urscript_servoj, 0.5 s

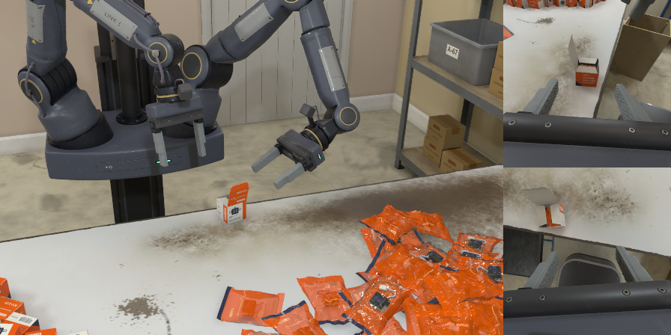R joints -45 37 -1 99 -29 47 44, 421 80 141, 26 8 -96, 31 -95 0, 80. L joints 35 35 -6 102 52 71 34, 439 266 80, 28 -87 -40, -95 -31 0, 80. Torso joints 425. Camera 1595 -74 727, -86 22 -46, 25 97 0
servoj([-0.7792, 0.6524, -0.0097, 1.7259, -0.5057, 0.8196, 0.7747]) # right
rq_move(70) # right
servoj([0.6104, 0.6181, -0.1013, 1.7813, 0.8998, 1.2454, 0.5867]) # left
rq_move(70) # left
set_torso([0.425])

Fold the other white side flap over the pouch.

halt
